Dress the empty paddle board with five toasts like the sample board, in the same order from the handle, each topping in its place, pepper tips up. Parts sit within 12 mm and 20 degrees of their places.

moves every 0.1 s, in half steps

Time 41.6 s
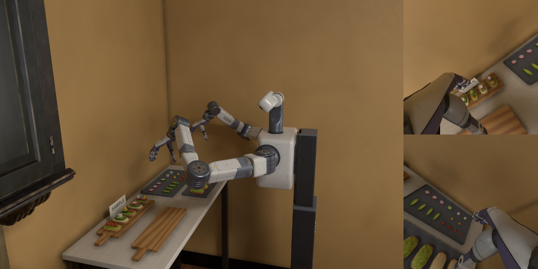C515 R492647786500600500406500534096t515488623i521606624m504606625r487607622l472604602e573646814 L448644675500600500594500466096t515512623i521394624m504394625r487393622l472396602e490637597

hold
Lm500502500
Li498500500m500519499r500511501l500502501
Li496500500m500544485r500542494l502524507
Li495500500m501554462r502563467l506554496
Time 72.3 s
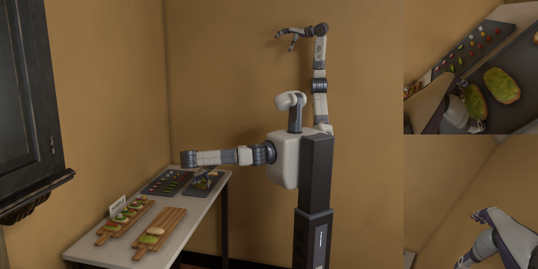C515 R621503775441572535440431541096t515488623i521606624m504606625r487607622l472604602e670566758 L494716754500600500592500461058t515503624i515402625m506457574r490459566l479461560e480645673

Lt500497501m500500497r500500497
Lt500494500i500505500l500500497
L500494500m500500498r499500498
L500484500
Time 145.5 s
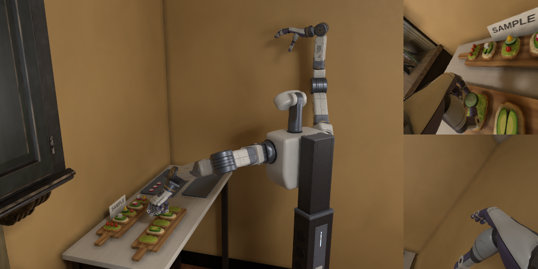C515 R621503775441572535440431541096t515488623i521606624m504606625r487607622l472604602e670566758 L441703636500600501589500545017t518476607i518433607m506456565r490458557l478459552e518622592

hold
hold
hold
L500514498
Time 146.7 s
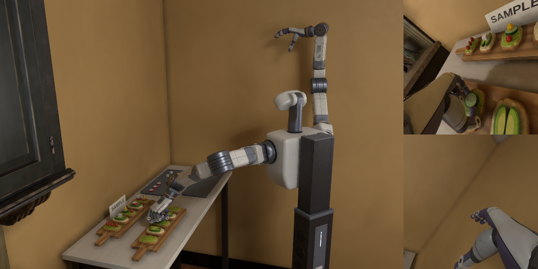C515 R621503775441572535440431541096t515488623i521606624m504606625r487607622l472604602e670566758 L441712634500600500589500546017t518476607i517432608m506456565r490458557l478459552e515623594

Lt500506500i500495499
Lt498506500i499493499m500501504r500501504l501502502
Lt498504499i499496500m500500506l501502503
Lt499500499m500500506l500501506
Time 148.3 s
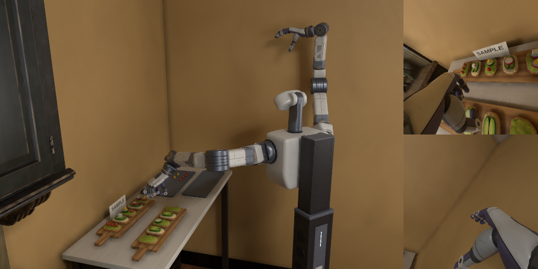C515 R621503775441572535440431541096t515488623i521606624m504606625r487607622l472604602e670566758 L437687657500600499596500529024t517480606i517426607m506456574r490460566l479461560e509622598

L470502637500524500500
L472500637500522500500
L472502639500522500500
L471508641502522500500
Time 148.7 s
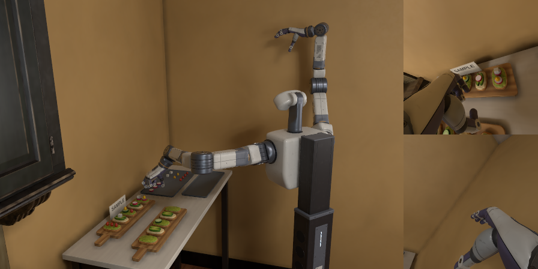C515 R621503775441572536440431541096t515488623i521606624m504606625r487607622l472604602e670566758 L431687685500600499599500514024t516480606i517426607m506456574r490460566l479461560e494630614

L470516637500522500500
L471530633500522502500
L472542631500524502500
L476554626500524502500
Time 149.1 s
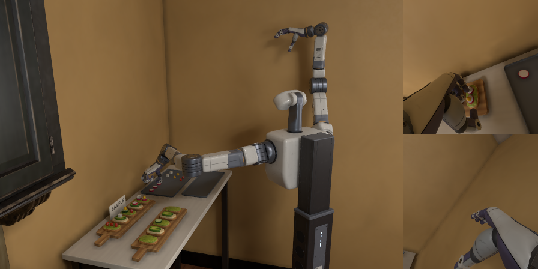C515 R621503775441573535440431541096t515488623i521606624m504606625r487607622l472604602e670566758 L425693712501600499600499498024t516480606i517426607m506456574r490460566l479461560e483640635

L476560626502524502500e474542610
L475564622502522502500
L474560618500522502500
L478552599500518502500
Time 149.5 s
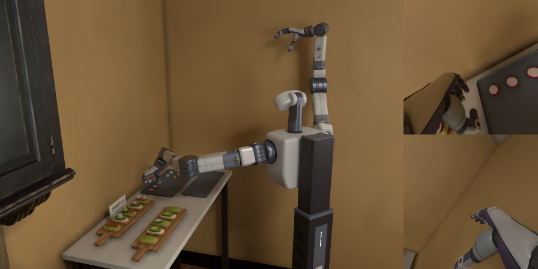C515 R621503775441573535440431541096t515488623i521606624m504606625r487607622l472604602e670566758 L420705736501600499598499482024t516480606i517426607m506456574r490460566l479461560e480648657

L482542577500514502500
L489524543
L495508515
hold
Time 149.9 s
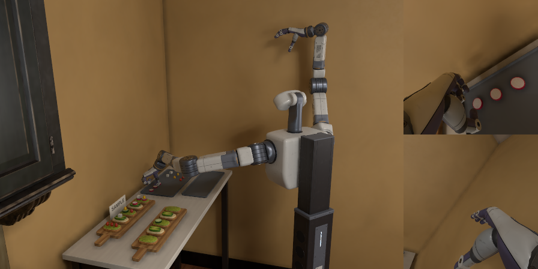C515 R621503775441573535440431541096t515488623i521606624m504606625r487607622l472604602e670566758 L418711747500600499597500476024t516480606i517426607m506456574r490460566l479461560e481652668

hold
hold
L499516496502502500500
L499532494
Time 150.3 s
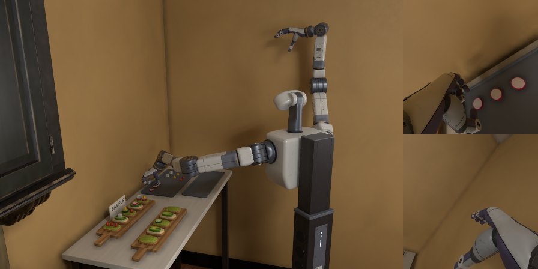C515 R621503775441572535440431541096t515488623i521606624m504606625r487607622l472604602e670566758 L418711747500600500597500476024t516480606i517426607m506456574r490460566l479461560e481653668

L499540494
L500538498
L500532498
L500522500t501495500i501506500
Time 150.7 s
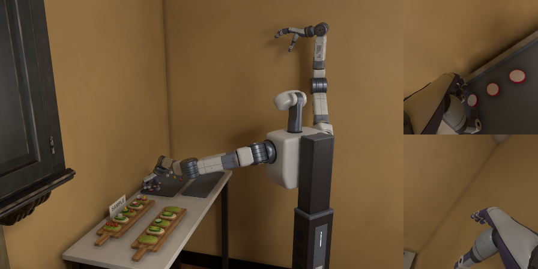C515 R621503775441572535440431541096t515488623i521606624m504606625r487607622l472604602e670566758 L417719746500600500597500475024t516480606i517426607m506456574r490460566l479461560e481655668

L500512500t501489500i501511501
Li501512501
Lt500492500i500505501
Lt499504499i500501499l500500499
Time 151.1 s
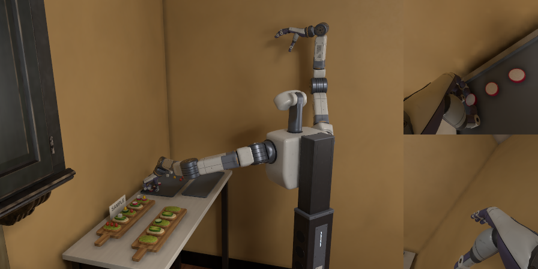C515 R621503775441572535440431541096t515488623i521606624m504606625r487607622l472604602e670566758 L417720746500600501597501475012t517473607i517434609m507456574r490460566l479461560e481656668

Lt500502498i501503498m500500497r500500497l500500498
Ll501500497
Lt501497499i501503499m500500497r500500497
Li500503500m500500497r500500497l501499497
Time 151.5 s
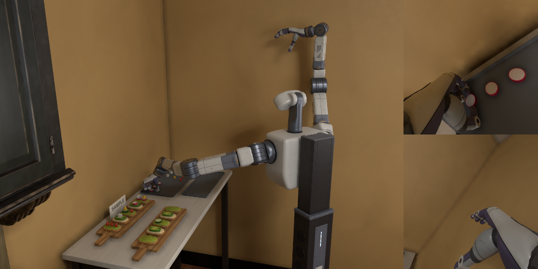C515 R621503775441572535440431541096t515488623i521606624m504606625r487607622l472604602e670566758 L417720746500600500597500475014t517475606i518436607m507456572r490460564l479461557e481656668

Lt500497500m500500497
L500500500i500504499m500500497r500500497l500500498
L500494500t500498499m500500497r500500497l500500498
L500486498m500500497l500500498
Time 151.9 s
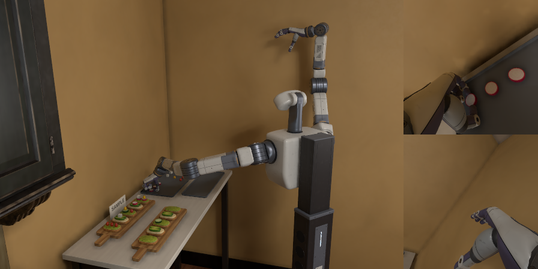C515 R621503775441572535440431541096t515488623i521606624m504606625r487607622l472604602e670566758 L418720746500600500597500475013t517473607i517435608m507456568r491460560l479460554e481656668

L500470500e495482495
L500454500m500499498r499499499l500499499
L502430498500496500500
L503412487500490500500
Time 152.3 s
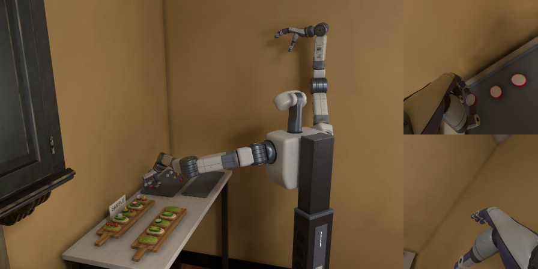C515 R621503775441572535440431541096t515488623i521606624m504606625r487607622l472604602e670566758 L418711746500600500597500476013t518473606i517435608m507455565r490459558l479459553e480652666

L513406456500482500500r500499499
L527418423500478498500
L536448392500476498500
L541478377500474498500
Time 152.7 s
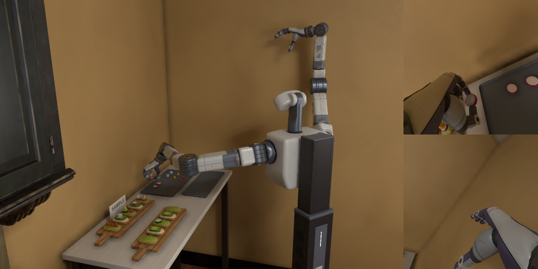C515 R621503775441573535440431541096t515488623i521606624m504606625r487607622l472604602e670566758 L421696736500600500599500488013t518473606i517435608m507455565r490458557l479459553e480646653

L544498370500474500500
L546502370500474498500
L546502368500474498500
L546502370500474498500
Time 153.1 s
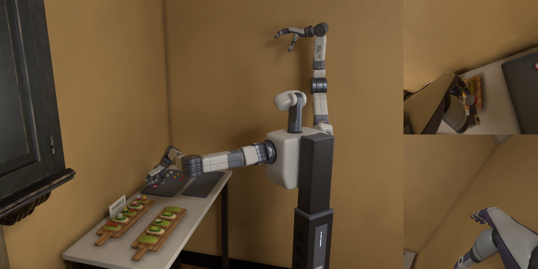C515 R621503775441573535440431541096t515488623i521606624m504606625r487607622l472604602e670566758 L431695707500600501600500508013t518473606i517435608m507455565r490458557l479459553e485638630

L546502368500474498500
L546502370500474498500e555454411
L546504368498474498500e563458411
L546508370500474498500
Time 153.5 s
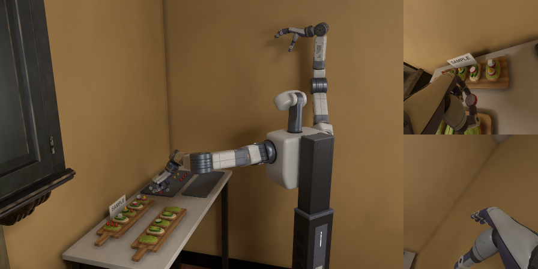C515 R621503775441572535440431541096t515488623i521606624m504606625r487607622l472604602e670566758 L440695681500600501597500526013t518473606i517435608m507455565r490458557l479459553e496628611

L543516374500474498500
L540526381500476498500
L536530398498480498500
L527530423498484500500
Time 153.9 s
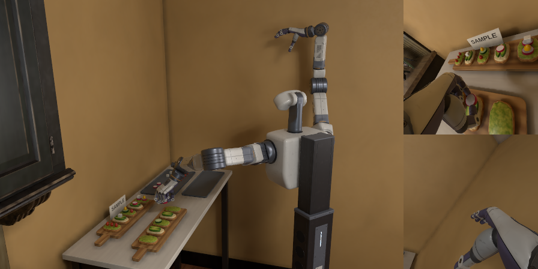C515 R621503775441572535440431541096t515488623i521606624m504606625r487607622l472604602e670566759 L448700657500600501591500541013t518473606i517435608m507455565r490458557l479459553e509620599

L516520458500490500500
L505508485
hold
hold
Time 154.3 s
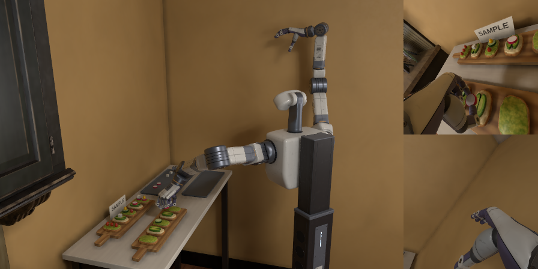C515 R621503775441573535440431541096t515488623i521606624m504606625r487607622l472604602e670566759 L450702651500600501589500545013t518473606i517435608m507455565r490458557l479459553e512618597

hold
L502512500
L504524499498500500500
L504530501
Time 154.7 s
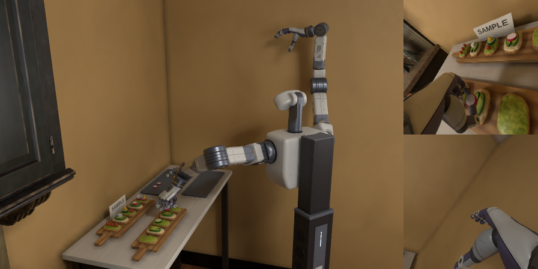C515 R621503775441572535440431541096t515488623i521606624m504606625r487607622l472604602e670566759 L451705651500600500589500545013t518473606i517435608m507455565r490458557l479459553e511619598

L502528502
L500524500
L500518500i501504499
Lt500499500i500501500
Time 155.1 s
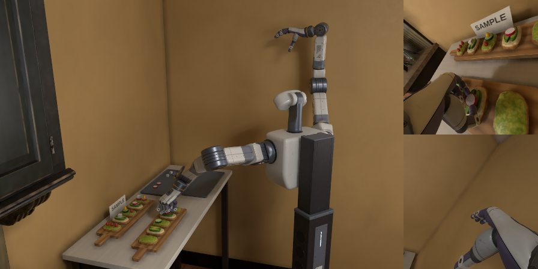C515 R621503775441572535440431541096t515488623i521606624m504606625r487607622l472604602e670566759 L451709651500600500589500545013t518473606i518435608m507455565r490458557l479459553e509620599

Lt500501500i500499500
Lt500504501i500497500
Lt499506500i499495499
Lt499506500i499494499m500501504r500500503l500501502
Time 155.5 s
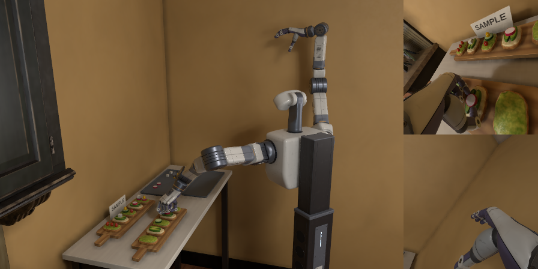C515 R621503775441572535440431541096t515488623i521606624m504606625r487607622l472604602e670566759 L451709651500600500589500545020t517478607i517430608m507455565r490458558l478459553e509620599

Lt499501500i499496500m500500506r500501504l501502503
Lm500500506l500501505
Lt500499499m500501505r500500502
L500492500m500501504r500500502l500500503
